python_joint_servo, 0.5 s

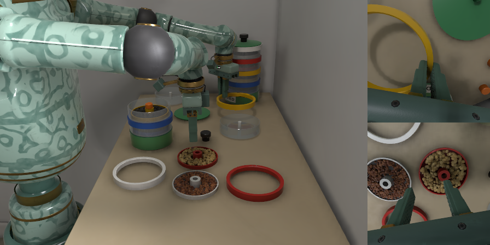R joints 92 10 -103 90 -122 91 -126, 449 0 920, 1 0 -100, 0 100 0, 48. L joints 78 44 -83 57 110 -94 81, 574 402 888, -1 1 -100, -63 78 1, 8. Torso joints 351. Base. Camera 432 -853 1324, -1 92 -40, 100 -1 -4
right.servo_j([1.599, 0.182, -1.795, 1.564, -2.134, 1.587, -2.206])
right.gripper.move(0.048)
left.servo_j([1.369, 0.762, -1.453, 0.995, 1.918, -1.644, 1.409])
left.gripper.move(0.008)
torso.move(0.351)
base.move(0.000, 0.000, 0.000)

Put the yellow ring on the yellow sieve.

right.servo_j([1.598, 0.181, -1.796, 1.563, -2.135, 1.586, -2.206])
left.servo_j([1.484, 0.993, -1.499, 1.606, 2.022, -1.807, 1.569])
left.gripper.move(0.005)
